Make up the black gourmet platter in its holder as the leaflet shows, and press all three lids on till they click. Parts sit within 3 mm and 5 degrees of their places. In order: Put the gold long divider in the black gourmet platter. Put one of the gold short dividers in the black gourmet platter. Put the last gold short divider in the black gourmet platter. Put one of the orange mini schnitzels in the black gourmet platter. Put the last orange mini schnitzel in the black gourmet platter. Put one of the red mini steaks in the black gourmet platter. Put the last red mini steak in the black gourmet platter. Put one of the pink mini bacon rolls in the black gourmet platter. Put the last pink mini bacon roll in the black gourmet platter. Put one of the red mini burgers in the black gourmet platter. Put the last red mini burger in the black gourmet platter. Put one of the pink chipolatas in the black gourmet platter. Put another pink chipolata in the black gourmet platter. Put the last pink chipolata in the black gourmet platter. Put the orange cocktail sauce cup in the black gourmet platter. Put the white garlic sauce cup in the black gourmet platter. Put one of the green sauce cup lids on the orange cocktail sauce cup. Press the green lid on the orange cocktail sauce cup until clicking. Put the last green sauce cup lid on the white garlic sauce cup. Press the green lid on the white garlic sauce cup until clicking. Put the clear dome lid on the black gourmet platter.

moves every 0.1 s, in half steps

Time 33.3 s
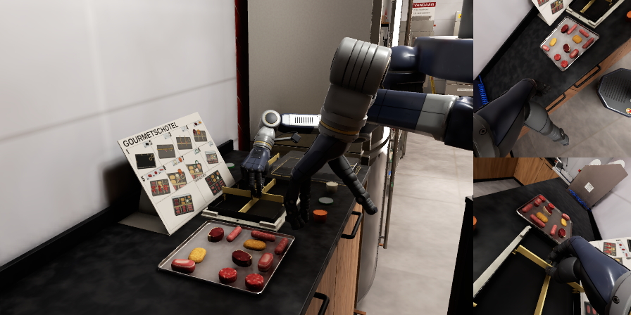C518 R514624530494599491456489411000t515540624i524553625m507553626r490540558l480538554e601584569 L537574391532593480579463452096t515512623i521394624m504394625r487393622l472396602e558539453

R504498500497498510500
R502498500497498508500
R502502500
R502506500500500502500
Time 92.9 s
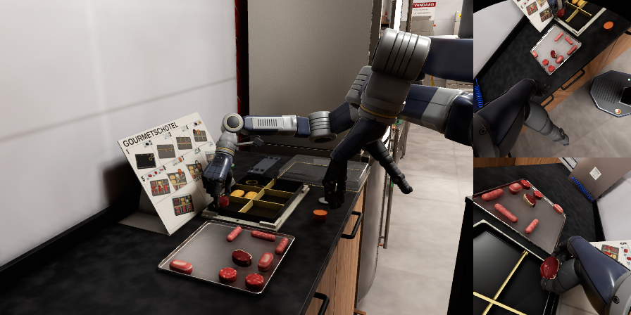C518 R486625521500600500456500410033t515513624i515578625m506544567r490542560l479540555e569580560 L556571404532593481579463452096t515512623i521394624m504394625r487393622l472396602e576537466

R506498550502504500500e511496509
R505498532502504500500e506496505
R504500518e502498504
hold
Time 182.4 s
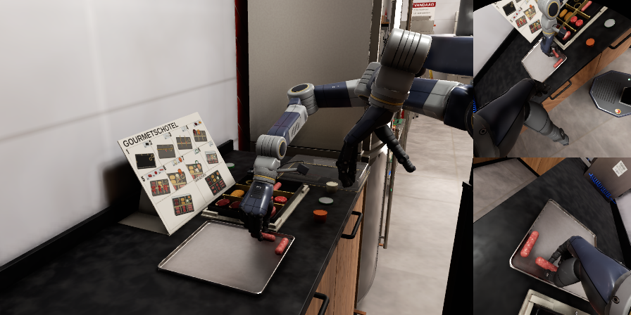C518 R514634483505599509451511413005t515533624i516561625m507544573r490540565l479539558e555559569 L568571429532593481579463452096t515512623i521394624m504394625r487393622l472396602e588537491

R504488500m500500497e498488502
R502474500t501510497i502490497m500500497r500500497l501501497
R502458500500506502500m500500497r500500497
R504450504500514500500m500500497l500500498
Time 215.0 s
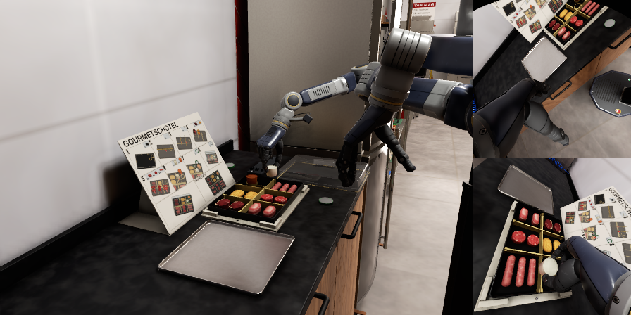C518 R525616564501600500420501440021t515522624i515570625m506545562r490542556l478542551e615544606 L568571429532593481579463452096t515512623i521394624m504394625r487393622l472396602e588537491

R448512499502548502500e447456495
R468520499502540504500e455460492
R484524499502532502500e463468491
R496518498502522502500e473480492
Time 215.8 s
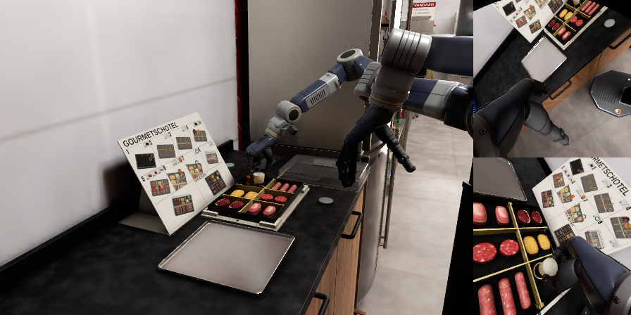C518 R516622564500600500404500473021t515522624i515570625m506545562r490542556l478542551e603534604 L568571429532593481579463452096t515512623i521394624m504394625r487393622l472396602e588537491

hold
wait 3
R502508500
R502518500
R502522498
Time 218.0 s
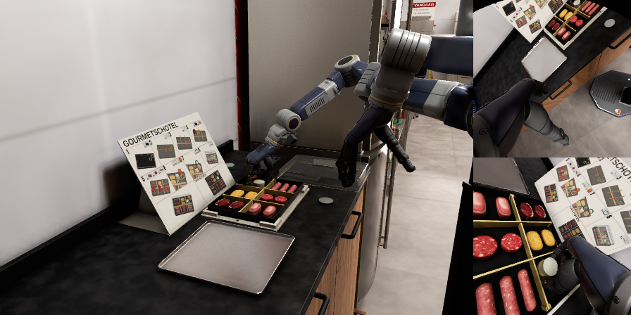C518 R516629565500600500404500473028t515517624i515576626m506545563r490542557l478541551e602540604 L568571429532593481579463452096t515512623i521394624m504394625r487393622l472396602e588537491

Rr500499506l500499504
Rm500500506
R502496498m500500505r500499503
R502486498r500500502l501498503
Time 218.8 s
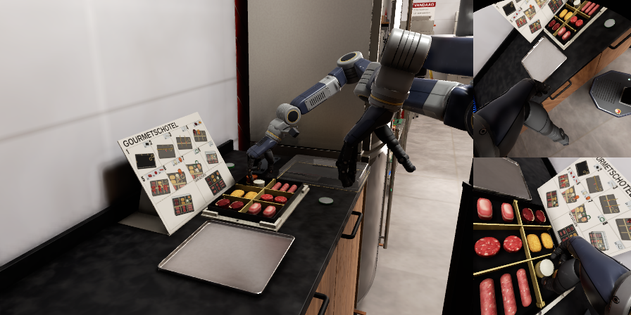C518 R518623564500600500406500465029t515517624i515577626m506544574r490540565l479539559e605537604 L568571429532593481579463452096t515512623i521394624m504394625r487393622l472396602e588537491

R548494474500458500500r500500501l500500501e541540509
R560500469498450500500e545552508
R565500466500444500500e543546504
R567498466500442500500e534540501
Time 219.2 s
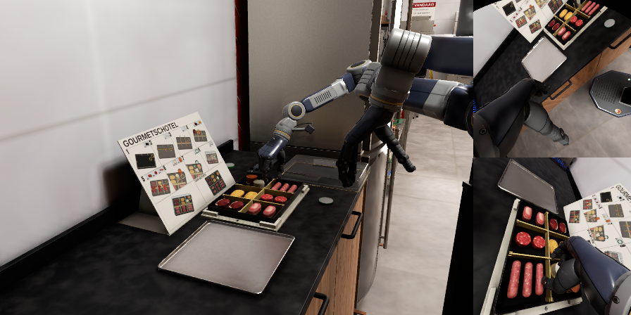C518 R530623558500600500425500434029t515517624i515577626m506544574r490540566l479539559e614545606 L568571429532593481579463452096t515512623i521394624m504394625r487393622l472396602e588537491

R567500466500442500500e528534500
R569502464500444498500e518526498
R567502466500444498500e512520499
R567502466500442500500e506514499
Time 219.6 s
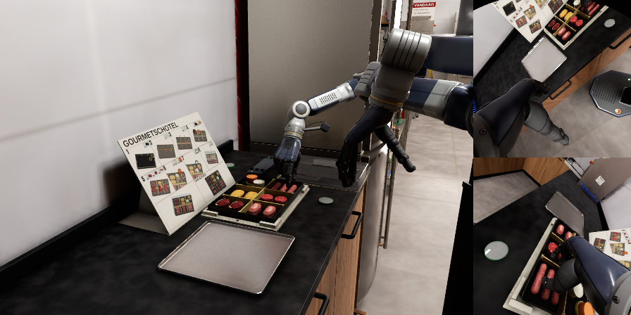C518 R544623550500600500460500408029t515517624i515577626m506544574r490540566l479539559e620551605 L568571429532593481579463452096t515512623i521394624m504394625r487393622l472396602e588537491

R567502466500444500500e500506500
R567502466500446498500e494502501
R564502468500448498500e486502499
R554500471500454500500
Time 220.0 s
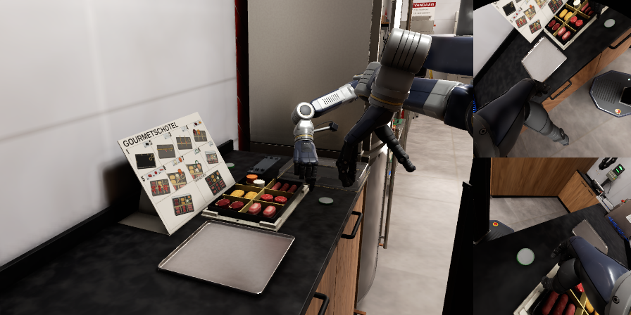C518 R559623543500600500501500400029t515517624i515577626m506544574r490540566l479539560e619552605 L568571429532593481579463452096t515512623i521394624m504394625r487393622l472396602e588537491

R544500478500464500500
R531500485502474498500
R521500488502484498500
R511500493500492500500
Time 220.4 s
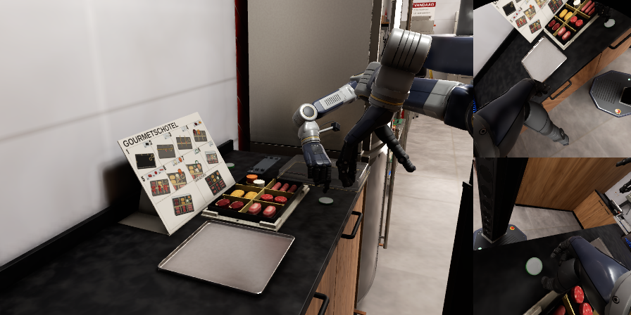C518 R566624540500600500523500403029t515517624i515577626m506544574r490540566l479539559e617552605 L568571429532593481579463452096t515512623i521394624m504394625r487393622l472396602e588537491

hold
hold
hold
hold
R508514499t500494500i500506500
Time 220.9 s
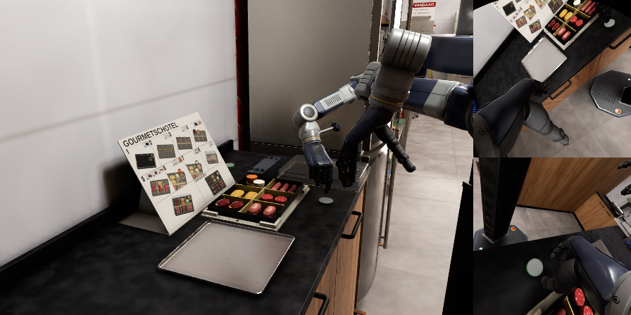C518 R566624540500600500524500403029t515517624i515577626m506544574r490540566l479539560e617552605 L568571429532593481579463452096t515512623i521394624m504394625r487393622l472396602e588537491

R516530501500502500500e506510497
R520540502
R520542502
R514534501
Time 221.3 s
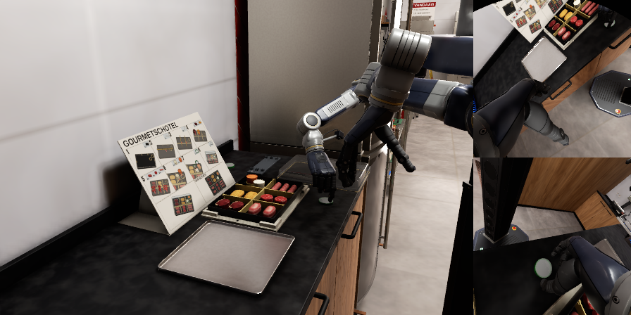C518 R570632540500600500523500403037t515511624i515583626m506544574r490540566l479539560e620556605 L568571429532593481579463452096t515512623i521394624m504394625r487393622l472396602e588537491

R506524499
R504512498
R502502498
hold
hold
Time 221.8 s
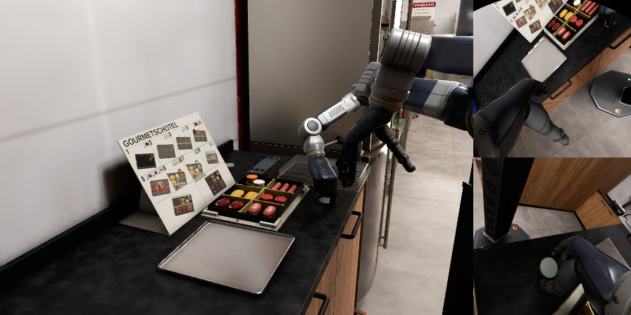C518 R570636540500600500523500403038t515511624i515583626m506544574r490540566l479539560e620558604 L568571429532593481579463452096t515512623i521394624m504394625r487393622l472396602e588537491

Rt500507500i500496500
hold
Ri500496500
Rt500504500i500495500
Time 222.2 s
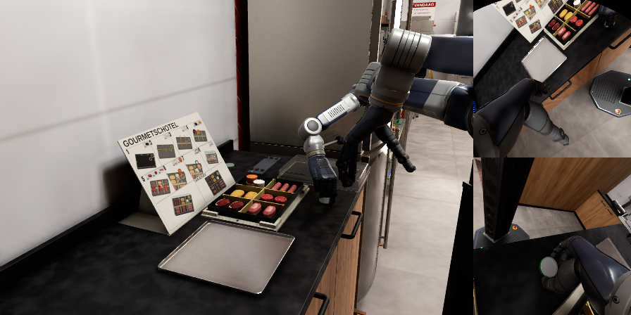C518 R570636540500600500523500403029t515517624i515579626m506544574r490540566l479539560e620558604 L568571429532593481579463452096t515512623i521394624m504394625r487393622l472396602e588537491

Rt500503500i500495500
Rt500503500i500494500
Rt500501500i500497500
Rt501505499i501493499m500500498r500501498l500501499
R502494498t501507499m500500497r500500497l501500497
R502484498t501508499i501492499m500500497l501500497
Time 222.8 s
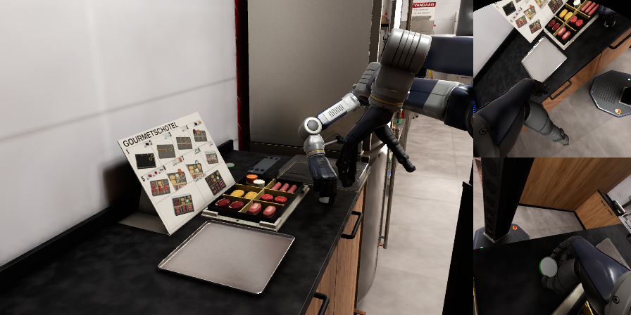C518 R570635540500600500523500403026t515519624i515576626m506544572r490540564l479539558e620558604 L568571429532593481579463452096t515512623i521394624m504394625r487393622l472396602e588537491

R500468500500506500500t500508499m500500497r500500497l501501497
R498452502500518500500m500500497r500500497l500500497e520466504
R487444509500532500500m500500497r500500497l500500498e532464503
R470444523500546500500m500500497r500500497l500500498e536470499
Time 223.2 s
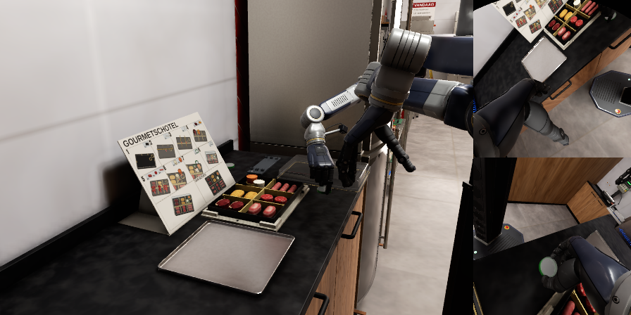C518 R567624542500600500505500400026t515519624i515576626m506544568r491540560l479539554e625552605 L568571429532593481579463452096t515512623i521394624m504394625r487393622l472396602e588537491

R449456539500552500500
R434476550500550500500m500500497r499501498l500501499
R425492557500548500500
R423498559500546500500e482498502
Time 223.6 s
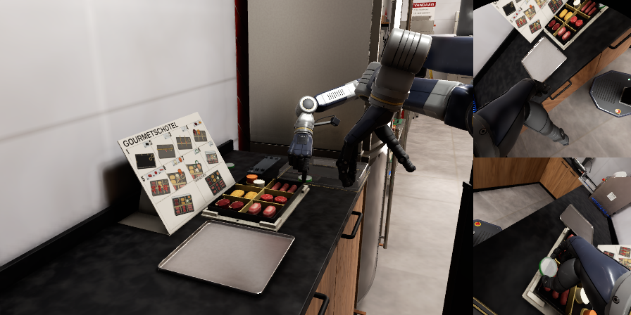C518 R554620553501600500471500404026t515519624i515576626m506544565r490541558l479540553e628550605 L568571429532593481579463452096t515512623i521394624m504394625r487393622l472396602e588537491

R423498559502546502500r500502499l500501499e478496502
R423498559502548502500e476496502
R425500557502548502500e472494502
R423498559502546502500e468492503
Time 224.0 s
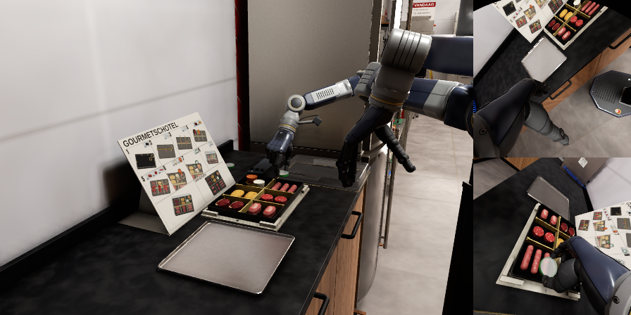C518 R535620568501600500435501424026t515519624i515576626m506544564r490542557l478541552e622548605 L568571429532593481579463452096t515512623i521394624m504394625r487393622l472396602e588537491

R423498559500546502500e464492501
R423498557500546500500
R426500555502544500500
R432500552502542502500
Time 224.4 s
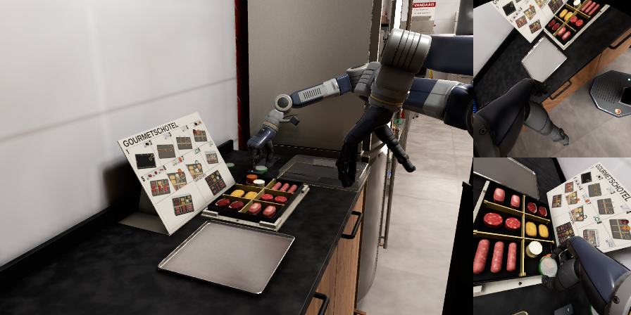C518 R517620581501600500413501450026t515519624i515576626m506544564r490542557l478541552e613546605 L568571429532593481579463452096t515512623i521394624m504394625r487393622l472396602e588537491

R444500545502536502500e460482497
R457502534502530502500e462484497
R470508521502524502500
R487514509502518500500
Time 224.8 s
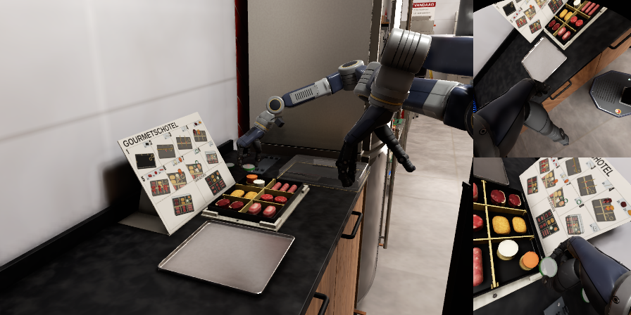C518 R508621588500600500405500469026t515519624i515576626m506544564r490542557l478541552e605544605 L568571429532593481579463452096t515512623i521394624m504394625r487393622l472396602e588537491

R498514502500510500500
R502506500500504502500
hold
hold
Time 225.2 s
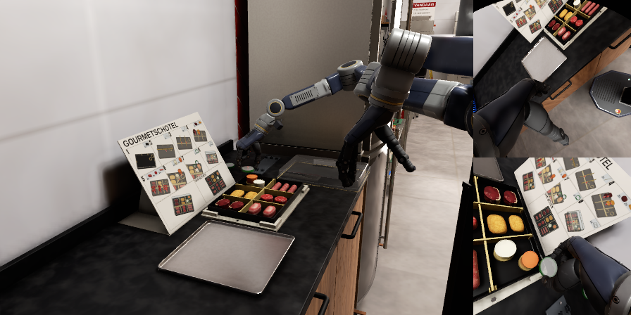C518 R508623589500600500404500473026t515519624i515576626m506544564r490542557l478541552e605544605 L568571429532593481579463452096t515512623i521394624m504394625r487393622l472396602e588537491

hold
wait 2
R507498485
R510500473
R511502465
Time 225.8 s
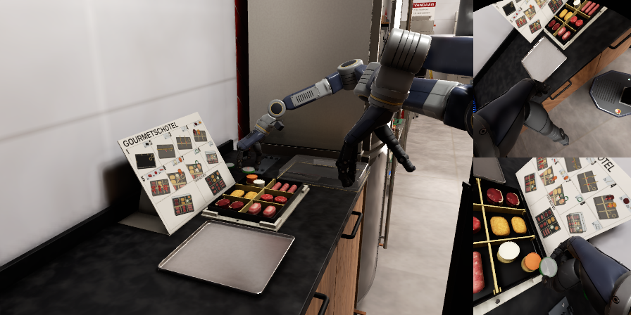C518 R508623587500600500404500473026t515519624i515576626m506544564r490542557l478541552e605543605 L568571429532593481579463452096t515512623i521394624m504394625r487393622l472396602e588537491

R513502463e490476497
R513502465e490476497
R510502471t502508499e490486497
R506504481e494494499
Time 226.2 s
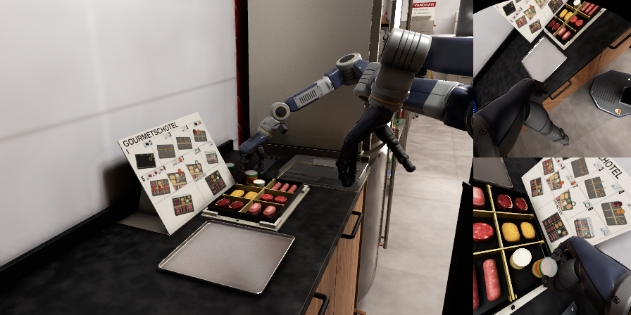C518 R510624579500600500404500473026t515519624i515576626m506544564r490542557l478541552e603538604 L568571429532593481579463452096t515512623i521394624m504394625r487393622l472396602e588537491

R505506492e492506499
R504508498e498506500
R502508500e498508500
R502506498e498508500
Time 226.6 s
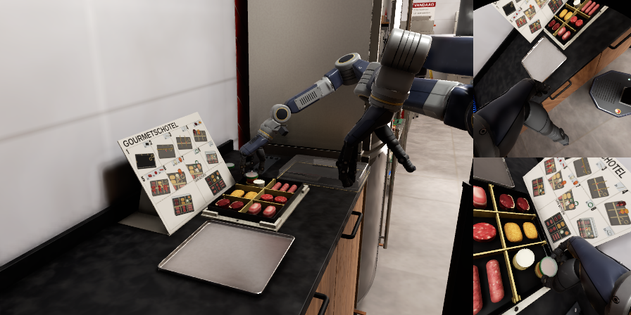C518 R511626578500600500404500473026t516519624i515576626m506544564r490542557l478541552e602538604 L568571429532593481579463452096t515512623i521394624m504394625r487393622l472396602e588537491

Rt499507499e498508500
hold
hold
hold
